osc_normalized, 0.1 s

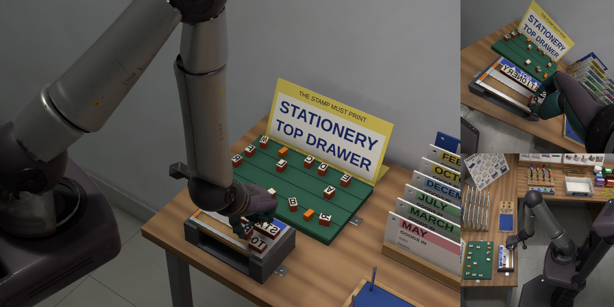R 403 -88 89, 0 0 -100, 97 23 0, 8, tips 15 30 124, 16 62 125, 7 45 62, -10 43 56, -22 41 51. Base. Camera -167 -778 1087, 46 59 -67, 77 -63 -3

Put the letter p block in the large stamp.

[-0.001, -0.001, -0.030, 0.000, 0.000, 0.000, 1.00, 0.000, 0.000, 0.000, 0.000, 0.000, 0.000, 0.000, 0.000, 0.000, 0.000, 0.000, 0.000, 0.000, 0.000, 0.000, 0.000, 0.000, 0.000]
